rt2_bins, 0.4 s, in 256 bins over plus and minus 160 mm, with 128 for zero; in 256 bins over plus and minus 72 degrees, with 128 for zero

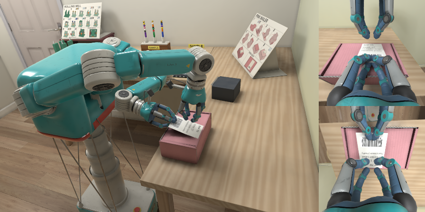R 538 -96 140, -17 1 -99, 76 64 -12, 20, tips 0 -17 123, 16 0 123, 0 17 123, -17 0 123. L 467 -89 106, 95 -9 -28, 13 -72 68, 0, tips 0 7 123, 7 0 123, 0 -6 123, -6 0 123. Base. Camera 695 -752 609, -33 79 -52, 94 31 -11

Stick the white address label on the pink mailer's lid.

0 128 128 111 128 128 128 215 128 128 128 128 128 128 128 128 128 128 128 128 126 128 121 129 130 127 255 128 130 129 129 128 129 128 128 128 128 128 128 128 128 128
